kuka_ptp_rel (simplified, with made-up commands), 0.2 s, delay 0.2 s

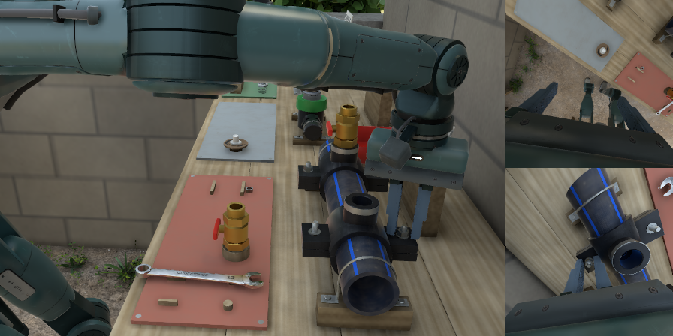R joints 96 40 -110 62 -78 78 -31, 585 -329 84, 1 1 -100, -78 63 0, 19. L joints 109 49 -87 107 -73 103 -119, 416 205 263, 0 0 -100, 0 -100 0, 110. Torso joints 408. Base. Camera 237 -776 413, 27 86 -42, 95 -30 1

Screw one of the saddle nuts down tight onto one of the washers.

R: PTP_REL {A1 -0.66, A2 0.14, A3 1.36, A4 -0.09, A5 -0.80, A6 0.50, A7 -17.17}
R: GRIP(0.0)
